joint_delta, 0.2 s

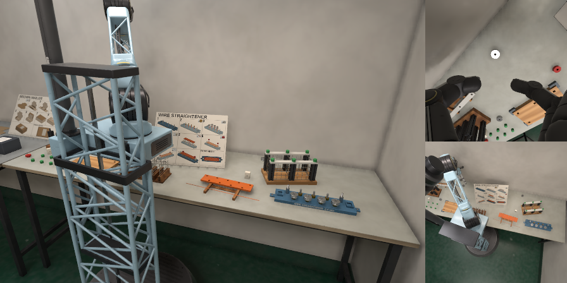R joints -44 37 -3 101 3 43 169, 567 446 201, 0 0 -100, -64 -77 0, 48, tips 0 -37 157, 30 125 157, 0 34 160, -30 124 157. Torso joints 576. Base. Camera -694 -687 653, 85 38 -36, 41 -91 2

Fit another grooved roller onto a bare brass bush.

R451546434510577447438501t500500500i500500500m500500500r500500501 B500500500
